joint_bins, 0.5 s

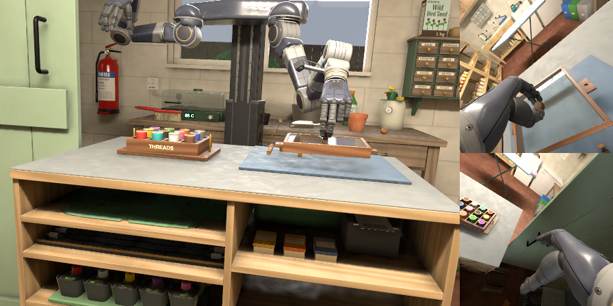R joints 79 94 -47 113 89 -97 34, 405 -309 1280, 0 0 -100, 100 0 0, 96, tips 15 -12 123, 21 106 124, 4 106 125, -13 107 122, -28 104 102. L joints 48 42 -23 74 26 -77 -13, 566 459 1002, 0 0 -100, -99 -16 0, 16, tips 15 -30 124, 23 -61 125, 6 -61 125, -9 -41 57, -21 -40 52. Torso joints 687. Base. Camera 1576 576 1115, -92 -35 -18, -36 93 5

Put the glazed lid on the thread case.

128 128 128 128 128 128 128 255 128 128 128 128 128 128 128 128 128 128 128 128 128 128 128 100 124 120 166 108 101 174 2 128 126 127 128 129 128 128 130 127 128 126 127 128 127 127 128 128 128 128
